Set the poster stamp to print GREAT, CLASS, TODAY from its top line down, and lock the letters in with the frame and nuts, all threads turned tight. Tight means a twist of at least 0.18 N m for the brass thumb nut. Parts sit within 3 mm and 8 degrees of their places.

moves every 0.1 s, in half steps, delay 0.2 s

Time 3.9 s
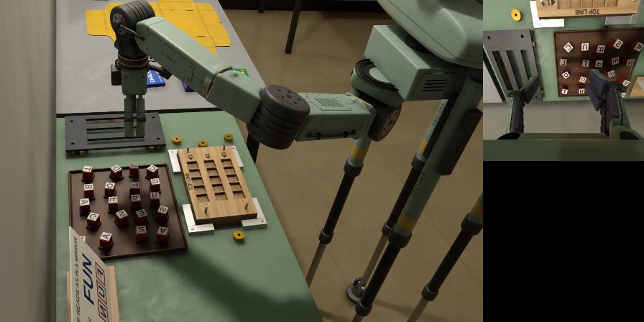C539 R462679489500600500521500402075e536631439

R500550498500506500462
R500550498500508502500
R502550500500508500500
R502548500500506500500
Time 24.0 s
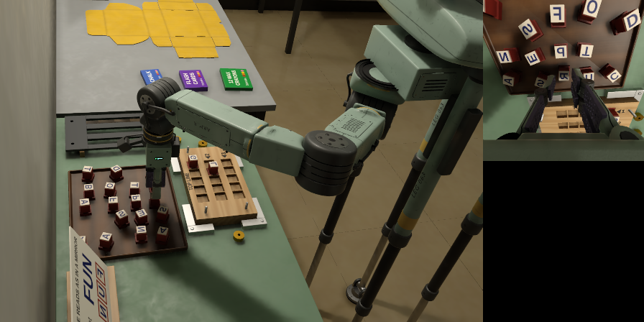C539 R479705465500600500481500598028e557638420

R500522500
R500512500
R500506500
hold
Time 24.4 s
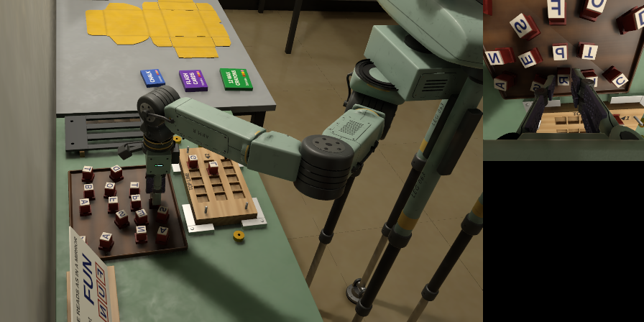C539 R479710465500600500481500598028e557640419

hold
R500500500500500500484
hold
hold
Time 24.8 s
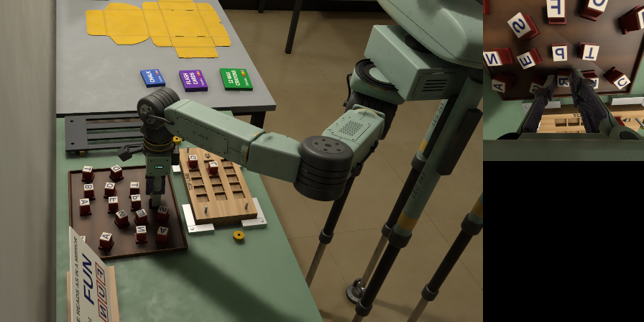C539 R479711465500600500481500598028e557640419

hold
hold
hold
hold
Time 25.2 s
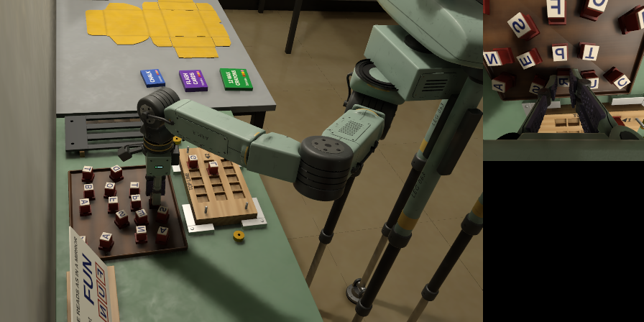C539 R479711465500600500481500598020e557640419

hold
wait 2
R500486500
R502472500500502500500
R508454508500514500500
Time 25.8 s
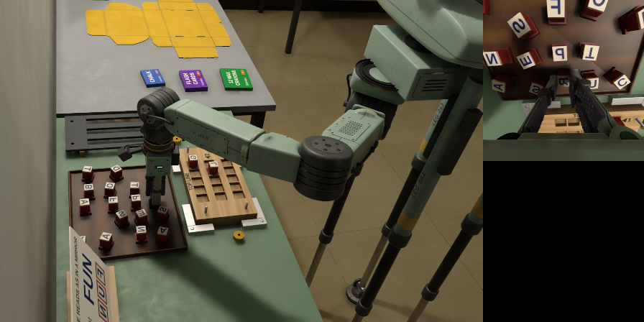C539 R479710465500600500481500598020e557640419

R515444516500526500500
R523452526500544500500
R530468536500562500500
R537486544500572498490
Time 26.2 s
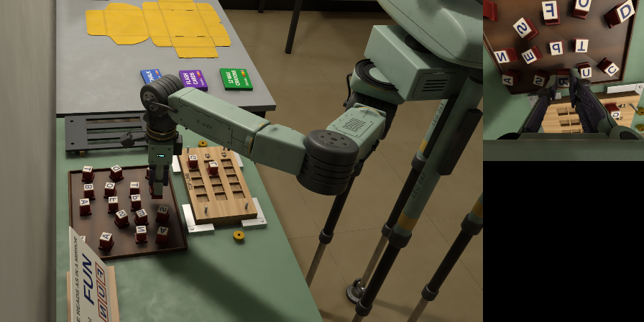C539 R481700467499600500495500600020e559635420

R540496547500578498500
R541500545500578500500
R540500547500580500500
R540502547500578498500e492518500
